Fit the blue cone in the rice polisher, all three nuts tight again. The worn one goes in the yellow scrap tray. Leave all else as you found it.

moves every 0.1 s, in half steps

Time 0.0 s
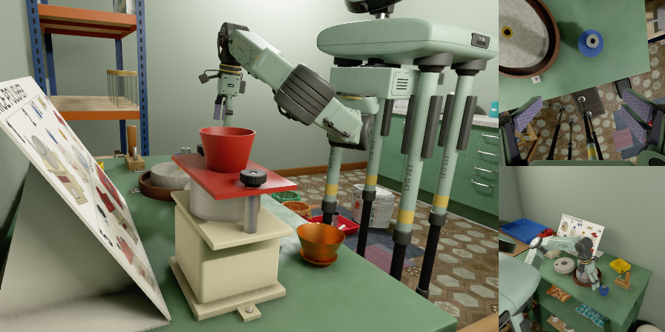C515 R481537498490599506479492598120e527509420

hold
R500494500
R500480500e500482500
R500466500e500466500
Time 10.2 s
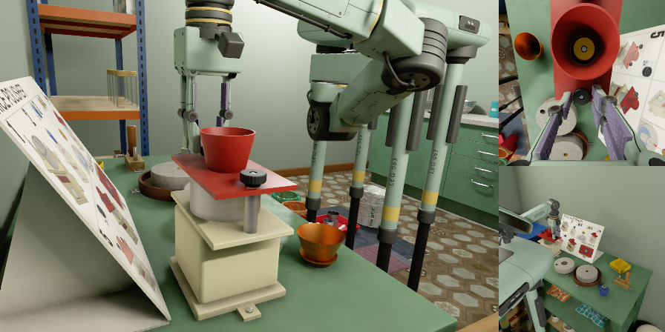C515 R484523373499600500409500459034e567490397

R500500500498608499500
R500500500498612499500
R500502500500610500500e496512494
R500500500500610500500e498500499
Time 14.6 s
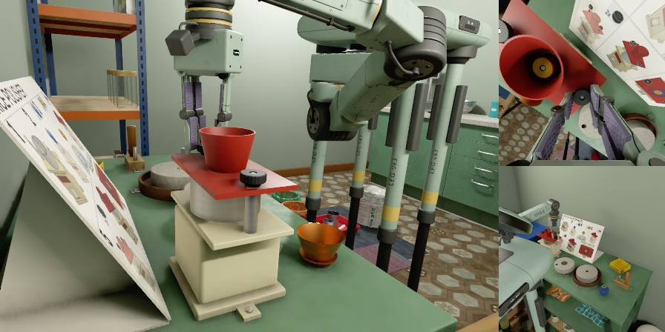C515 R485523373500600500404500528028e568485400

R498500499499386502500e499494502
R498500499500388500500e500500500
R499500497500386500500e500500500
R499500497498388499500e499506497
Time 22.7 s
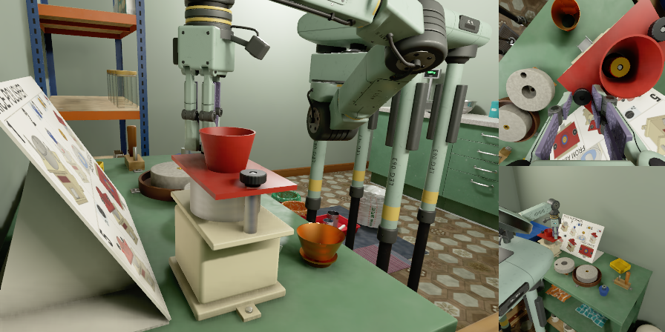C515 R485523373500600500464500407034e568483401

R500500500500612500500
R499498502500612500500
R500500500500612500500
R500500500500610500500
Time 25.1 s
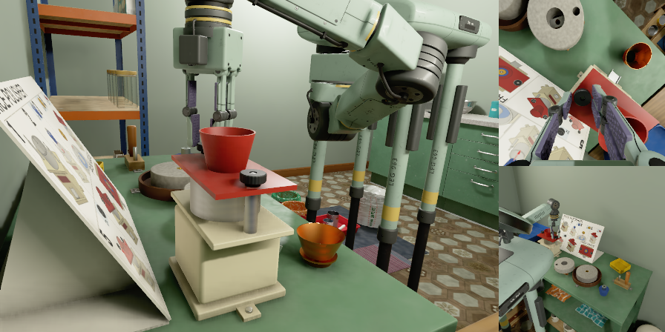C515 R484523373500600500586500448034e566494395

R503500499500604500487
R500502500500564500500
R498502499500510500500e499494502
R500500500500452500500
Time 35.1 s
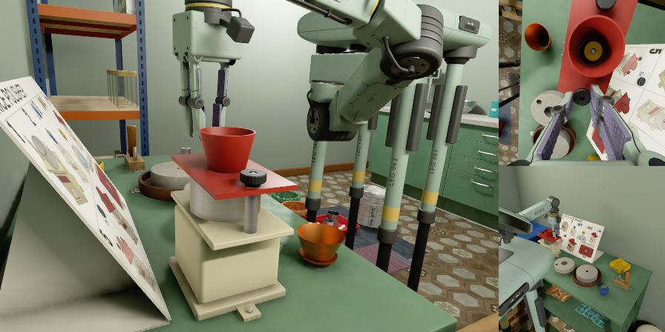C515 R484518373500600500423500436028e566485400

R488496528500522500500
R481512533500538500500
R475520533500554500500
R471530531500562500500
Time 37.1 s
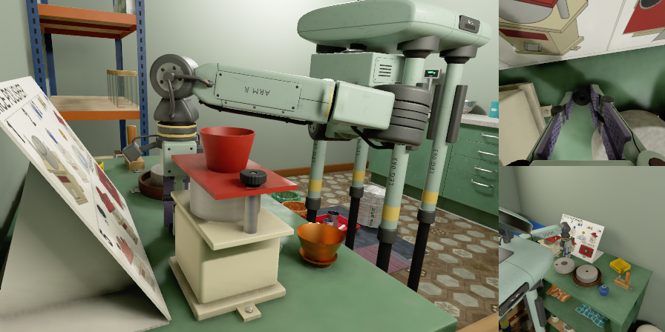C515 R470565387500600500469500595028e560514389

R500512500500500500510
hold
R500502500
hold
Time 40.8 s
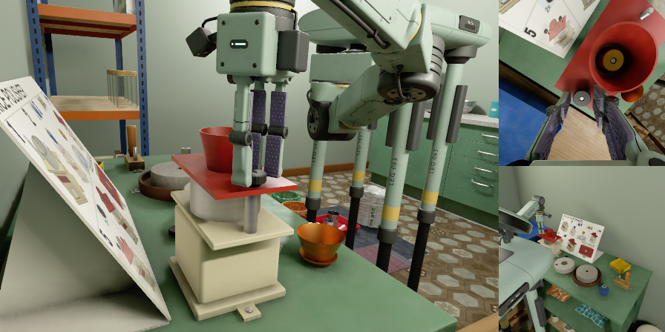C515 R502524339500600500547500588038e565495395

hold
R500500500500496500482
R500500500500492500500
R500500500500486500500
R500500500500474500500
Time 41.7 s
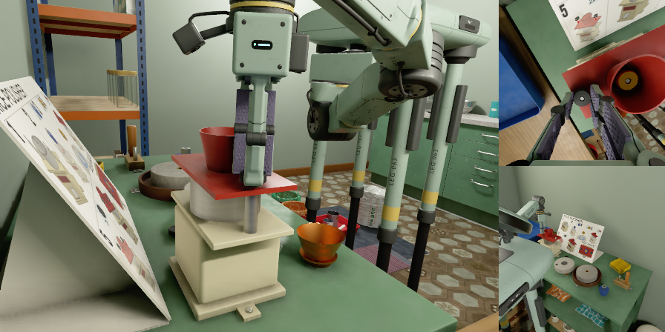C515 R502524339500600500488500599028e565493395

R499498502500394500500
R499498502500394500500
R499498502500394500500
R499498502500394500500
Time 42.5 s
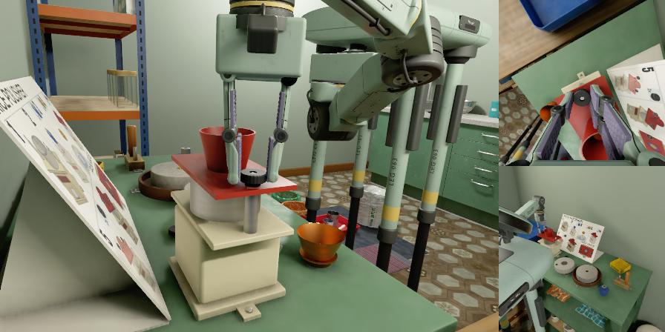C515 R502524339500600500400500491028e566488398

R499498502500392500500
R497498501500392500500
R497498501500394500500
R497498501500396500500
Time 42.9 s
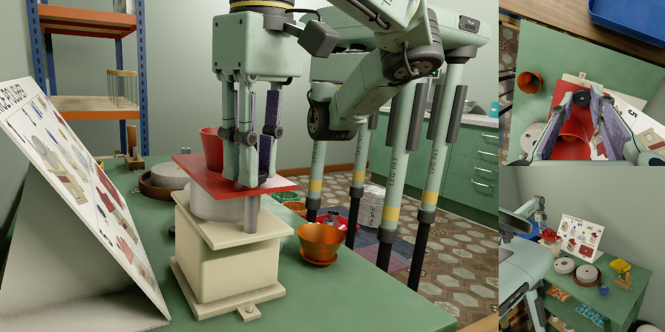C515 R502524339500600500435500424028e565485399

R498498499500394500500e498496504
R498498499500394500500e500504500
R498498499500392500500
R498498499500400500500
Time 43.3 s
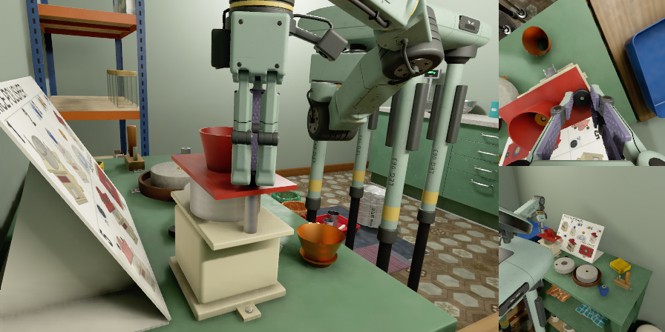C515 R502524339500600500507500400028e565484400

R498498499500436500500
hold
hold
hold
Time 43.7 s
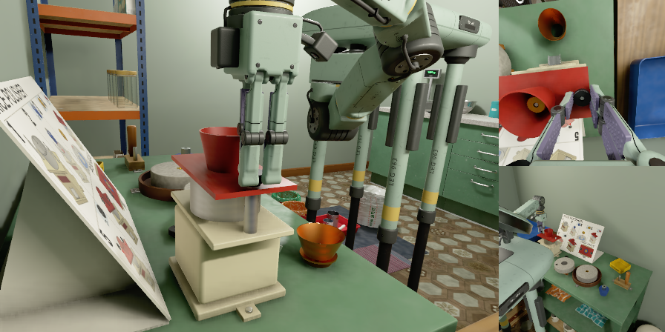C515 R502524339500600500534500406028e564483400

R498498499500504500510
R498498499500514500506
R500498500500552500500
R503500499500590500500
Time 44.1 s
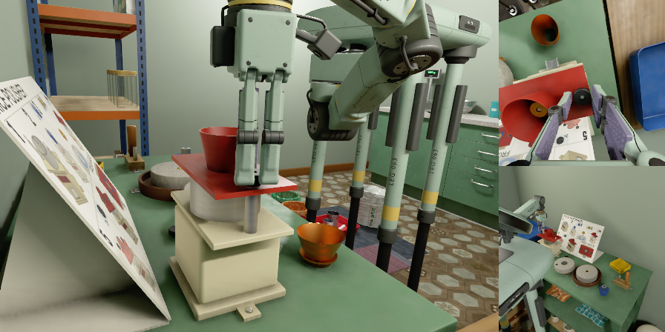C515 R501523339500600500510500401034e564484400

R503500499500608500500
R501500498500610500500
R500500500500610500500
R500500500500614500500
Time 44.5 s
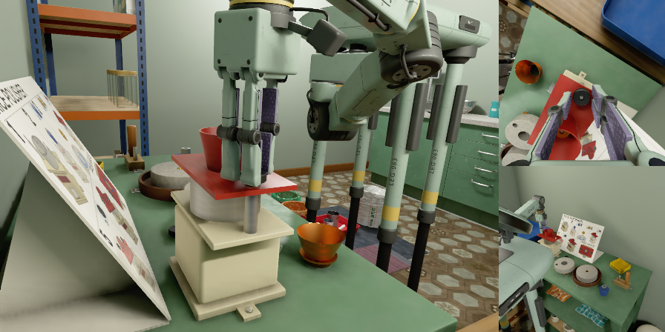C515 R502523339500600500436500423034e565487398

R500502500500610500500
R500500500500612500500
R500500500500612500500
R500500500500614500500
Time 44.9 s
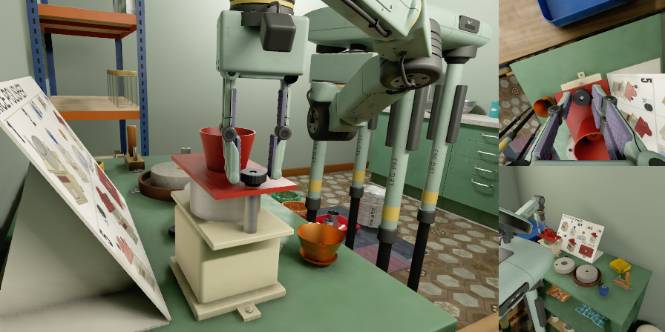C515 R502523339500600500400500493034e565490397

R500500500500610500500
R500500500500612500500
R500500500500612500500
R500500500500610500500
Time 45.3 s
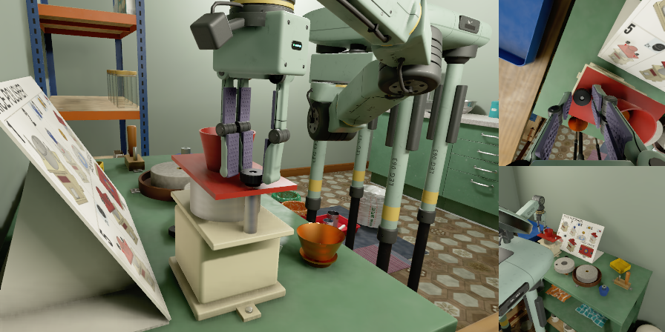C515 R502523339500600500426500567034e565492396

R500500500500610500500
R500500500500612500500
R500502500500612500500
R500500500500612500500
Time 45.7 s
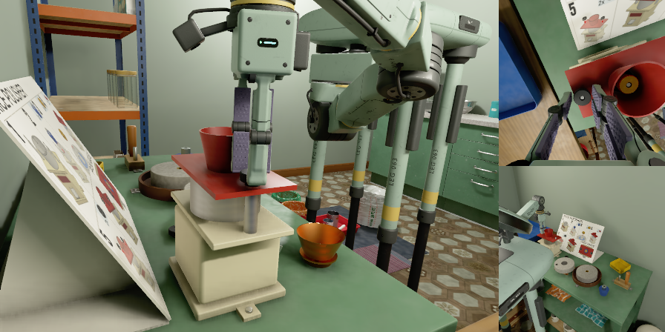C515 R502523339500600500497500600034e565494395

R500500500500614500500
R498500499500612500500
R498500499500610500500
R500500500500610500500
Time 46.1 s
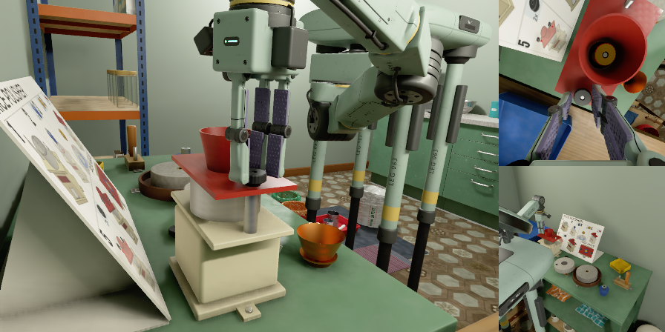C515 R501523339500600500571500571034e564496394

R500500500500614500500
R500500500500610500500e501494503
R500500500500610500500
R502500501500612500500
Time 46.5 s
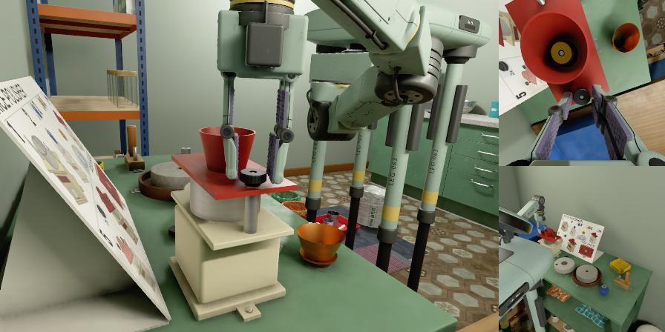C515 R502523339500600500600500498034e564496394

R499502502500610500500
R497502501500602500487
R500500500500562500500
R500500500500510500500
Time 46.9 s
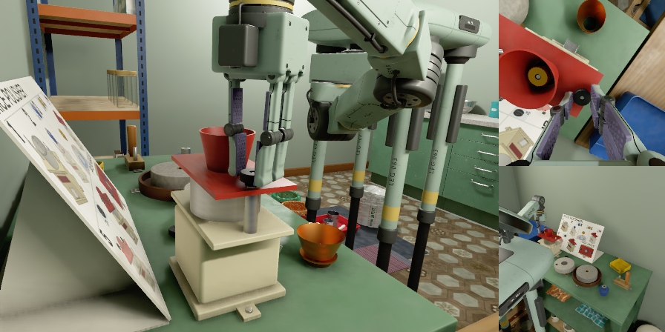C515 R502523339500600500583500444029e564497394

R500500500500454500500
R500500500500412500500
R500500500500390500500
R500500500500388500490
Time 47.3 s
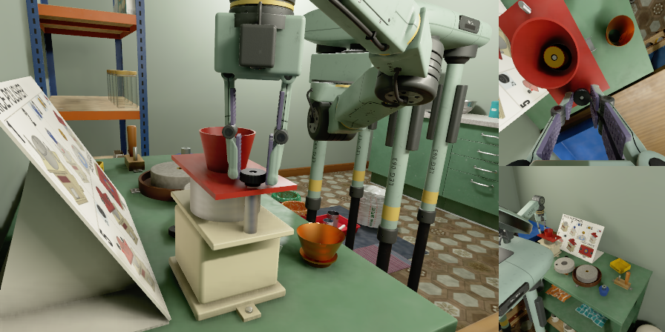C515 R502523339500600500600500504028e565496394

R500500500500386500500
R500500500500388500500
R500500500500390500500
R500500500500386500500
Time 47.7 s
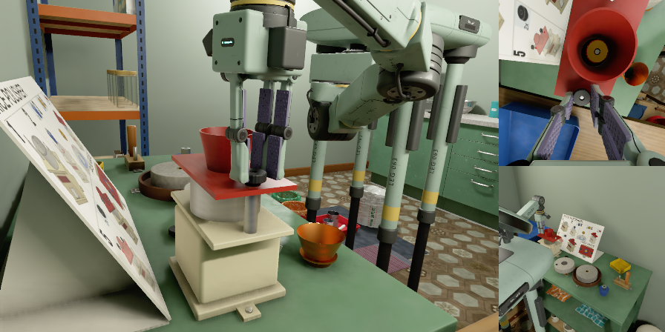C515 R502523339500600500566500575028e565494395

R500500500500388500500
R498500499500388500500
R498500499500388500500
R498500499500386500500
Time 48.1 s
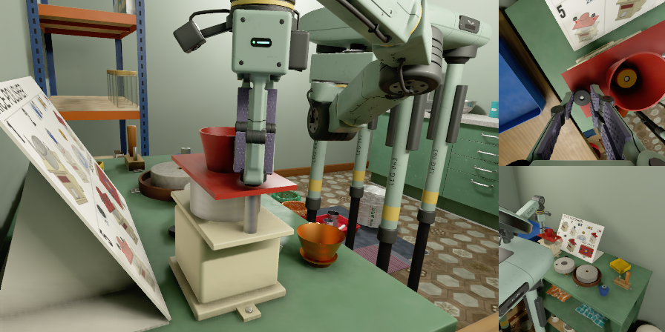C515 R502523339500600500491500600028e565492396

R498500499500388500500
R498500499500388500500
R498500499500386500500e497482507
R498500499500386500500
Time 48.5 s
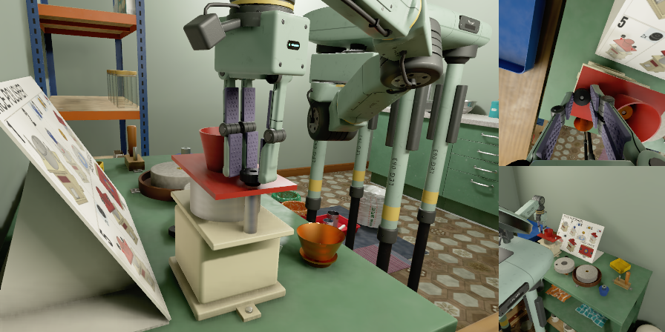C515 R502523339500600500421500562028e565489397

R498500499500386500500
R498500499500386500500
R498500499500388500500
R498500499500388500500
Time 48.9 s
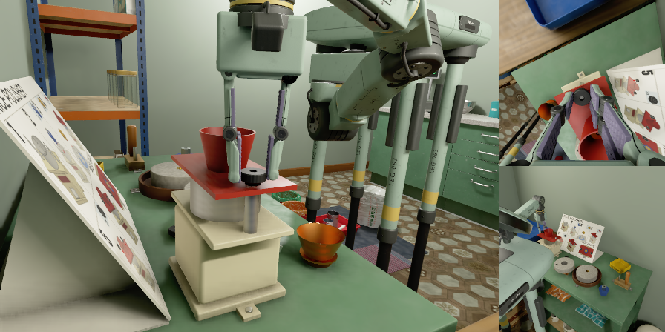C515 R502523339500600500401500485028e565486399

R498500499500388500500
R498500499500388500500e499496502
R498500499500386500500
R500500500500386500500
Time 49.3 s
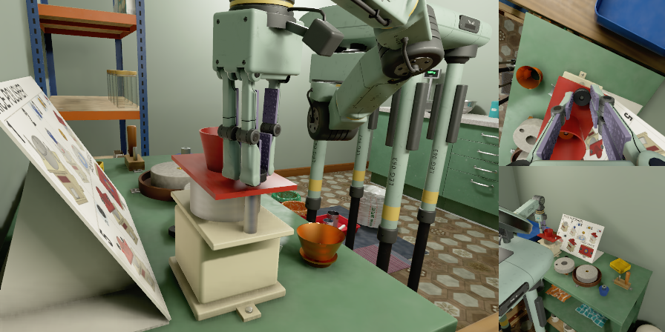C515 R502523339500600500443500418028e565484400

R500500500500388500500e499504497
R500500500500386500500
R500500500500386500500
R500500500500394500500
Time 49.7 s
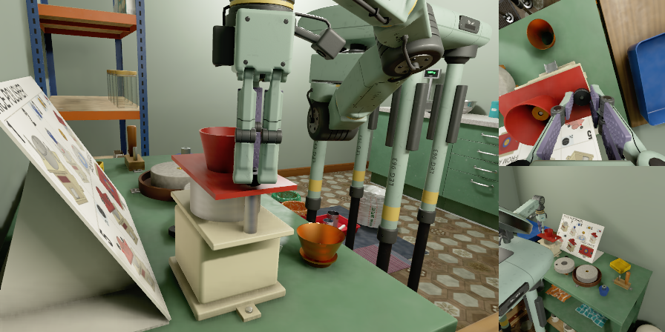C515 R502523339500600500520500402028e565483400

R500500500500432500500
R500500500500474500500
hold
hold
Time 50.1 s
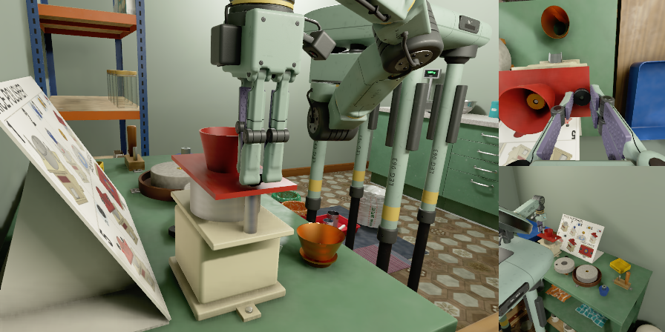C515 R502523339500600500540500408028e564482401

R500500500500504500510
R500500500500514500506
R500500500500550500500
R501500498500590500500
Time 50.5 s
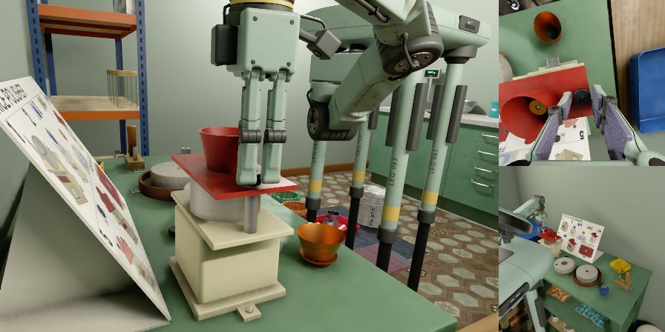C515 R501523339500600500517500401034e564483401

R501500498500610500500
R501498498500612500500
R500500500500612500500
R500500500500614500500
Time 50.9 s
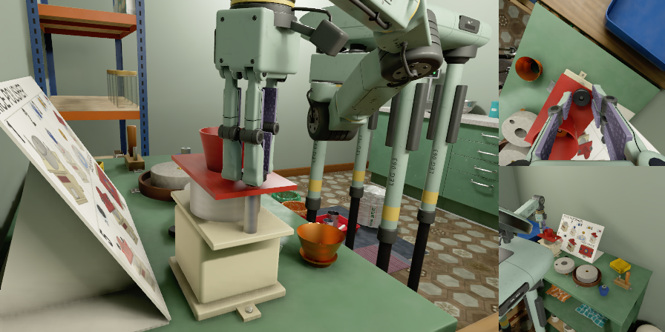C515 R502523339500600500439500420034e565486399

R500500500498614499500
R500500500498610499500
R500500500500612500500
R500500500500612500500
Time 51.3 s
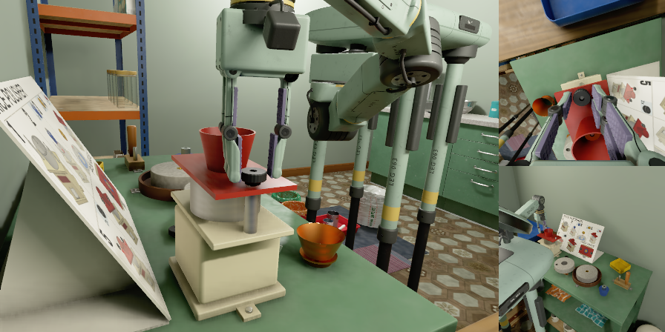C515 R502523339500600500401500490034e565489397

R500502500500610500500
R500500500500610500500
R500500500500614500500
R500500500500612500500
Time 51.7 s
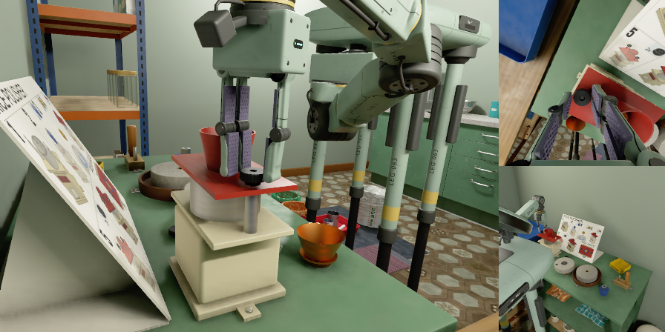C515 R502523339500600500424500565034e565491396

R500502500500614500500
R500500500500612500500
R500500500500612500500
R500500500500612500500
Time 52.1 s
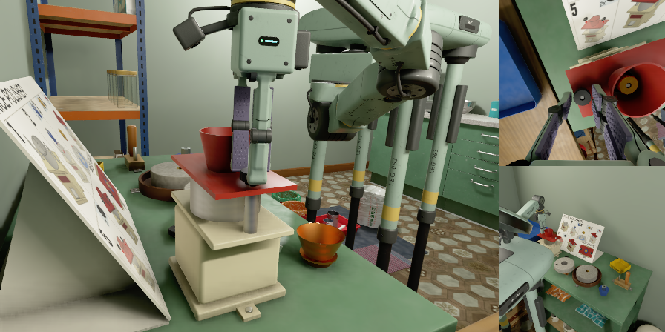C515 R502523339500600500496500600034e565494395

R500500500500612500500
R500500500500610500500
R498500499500610500500
R498500499500614500500
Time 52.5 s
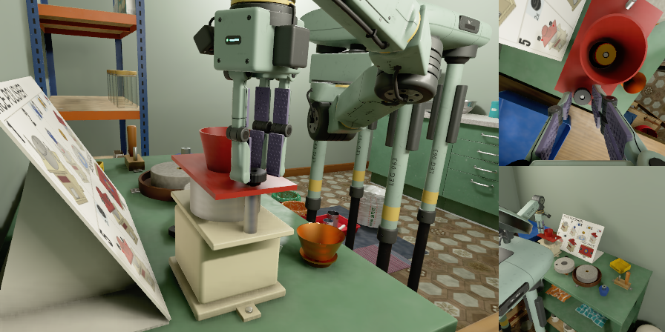C515 R502523339500600500569500572034e564495394

R499500502500614500500
R502500501500610500500
R500500500500610500500e502490505
R498500499500612500500
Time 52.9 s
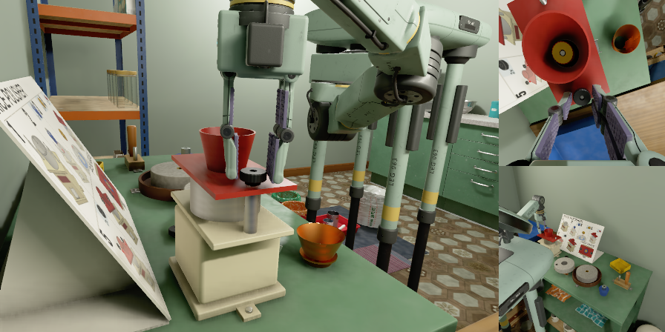C515 R502523339500600500600500500034e564496394

R500500500500612500500
R499502502500606500487
R499502502500564500500
R500500500500514500500
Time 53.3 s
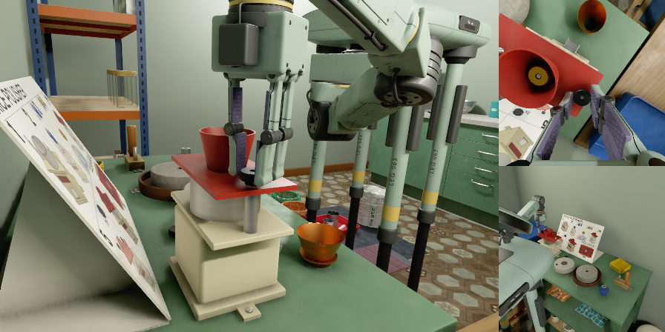C515 R502523339500600500583500445029e564496394

R500500500500454500500
R500500500500410500500
R500500500500392500500
R500500500500386500490
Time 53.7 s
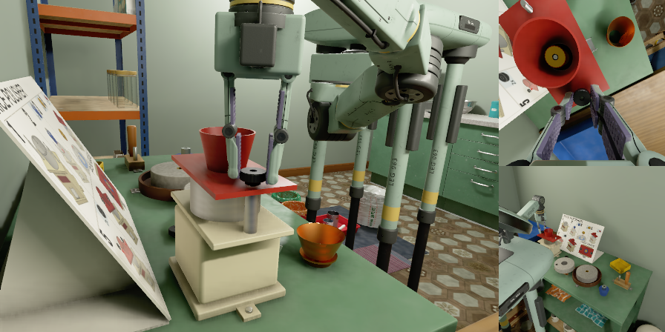C515 R502523339500600500600500504028e564495395

R500500500500388500500
R500500500500388500500
R500500500500388500500
R500500500500388500500
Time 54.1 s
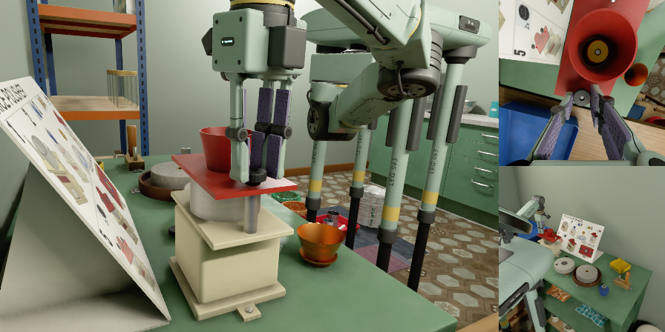C515 R502523339500600500566500575028e565493395

R500500500500388500500
R500500500500386500500
R500500500500388500500
R500500500500386500500
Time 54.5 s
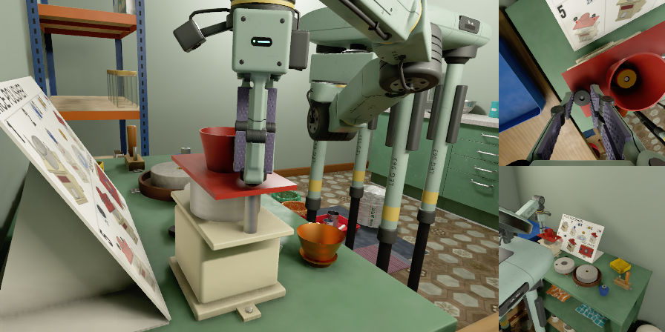C515 R502523339500600500490500599028e565491396

R500500500500388500500
R498500499500388500500
R498500499500388500500
R498500499500386500500
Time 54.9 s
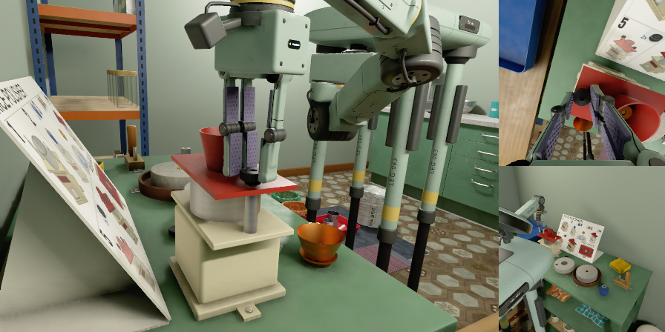C515 R502523339500600500420500560028e565488398

R498500499500386500500
R498500499500388500500
R498500499500386500500
R498500499500386500500
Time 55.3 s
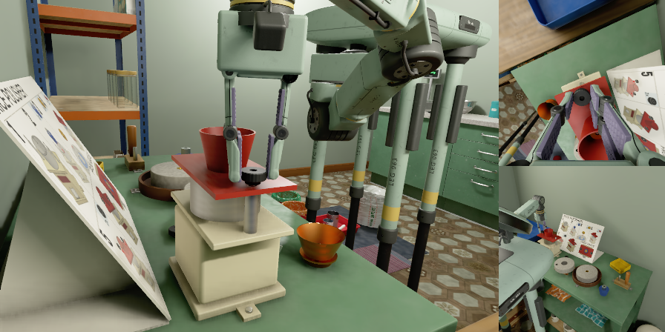C515 R502523339500600500401500484028e565485399

R498500499500390500500
R500500500500388500500e500500500
R500500500500390500500
R500500500500386500500e500500500
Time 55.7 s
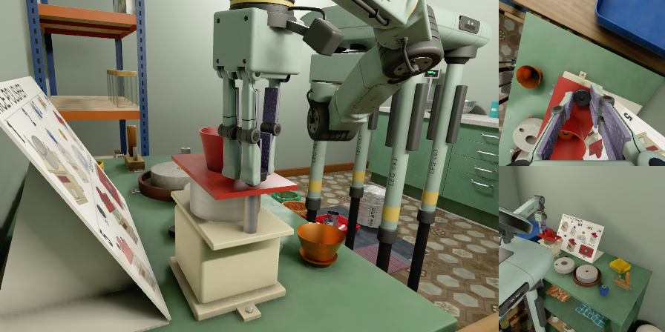C515 R502523339500600500444500417028e565484400

R500500500500388500500e501502498
R500500500500386500500
R500500500500388500500
R500500500500394500500
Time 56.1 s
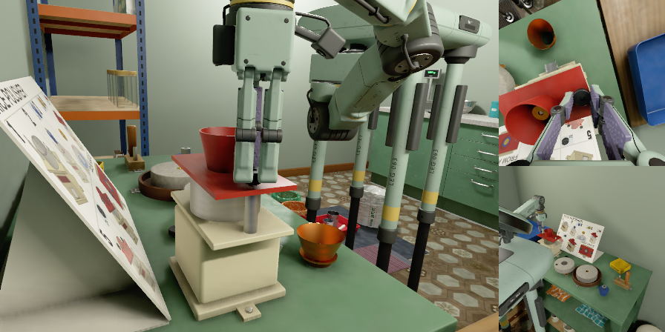C515 R502523339500600500521500402028e565483400

R500500500500432500500
R500500500500474500500
hold
hold
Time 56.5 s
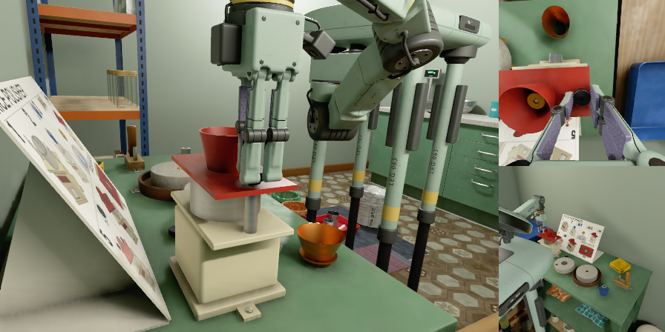C515 R502523339500600500541500409028e564482401

R500500500500504500510
R500500500500514500506
R501498498500550500500
R501498498500588500500
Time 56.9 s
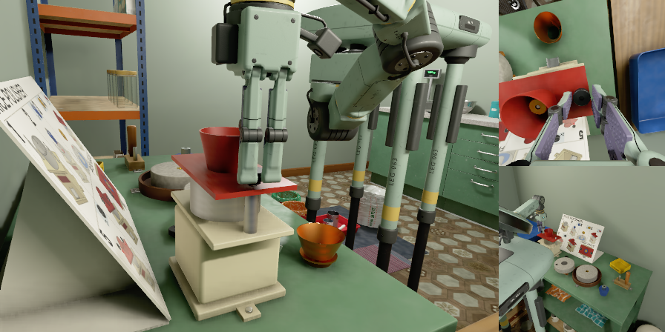C515 R502523339500600500517500402034e564482401

R500500500500610500500
R500500500500612500500
R500500500500610500500
R500500500500612500500
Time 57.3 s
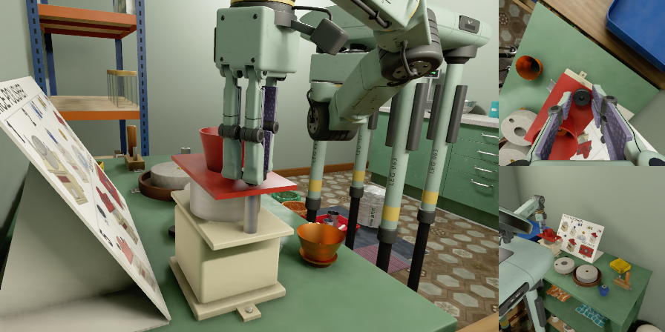C515 R502523339500600500440500420034e565486399

R500500500498614499500
R500500500498612499500
R500500500500612500500
R500500500500614500500
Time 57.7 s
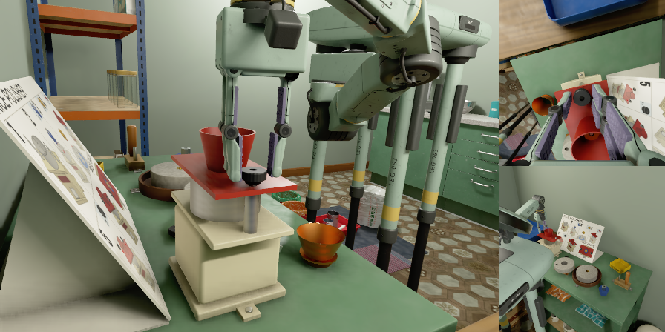C515 R502523339500600500401500488034e565488398

R500500500500614500500
R500502500500612500500
R500500500500612500500
R500500500500614500500
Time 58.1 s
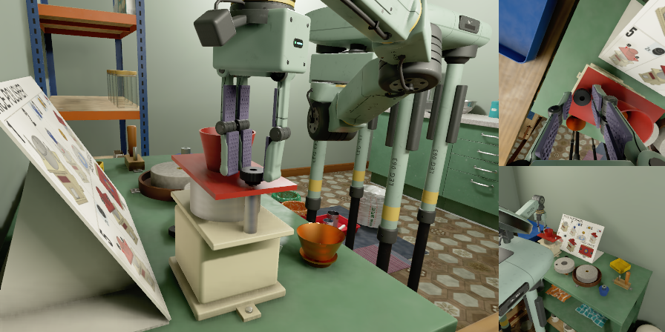C515 R502523339500600500423500564034e565491396

R500500500500612500500
R500502500500612500500
R500500500500612500500
R500500500500612500500
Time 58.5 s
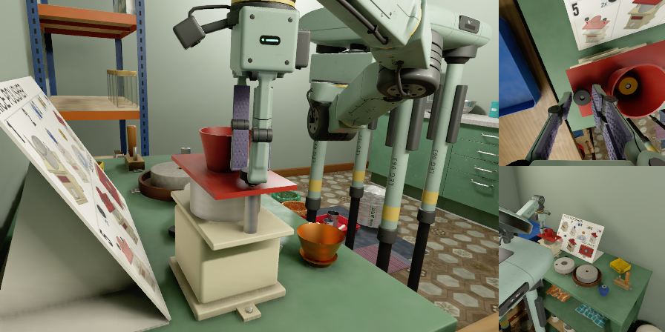C515 R502523339500600500494500600034e565493395

R500500500500614500500
R500500500500612500500
R498500499500612500500
R498500499500612500500
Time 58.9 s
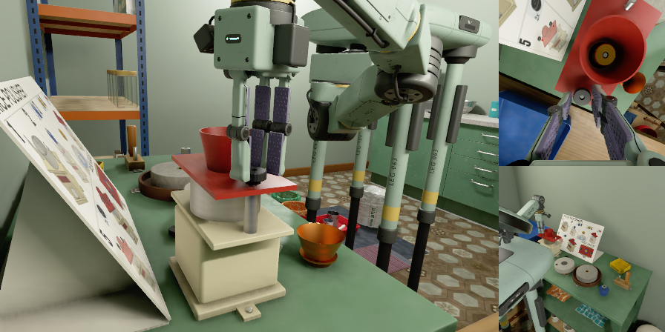C515 R502523339500600500568500573034e564495395

R500500500500612500500
R500500500500614500500
R500500500500614500500e503494503
R500500500500612500500
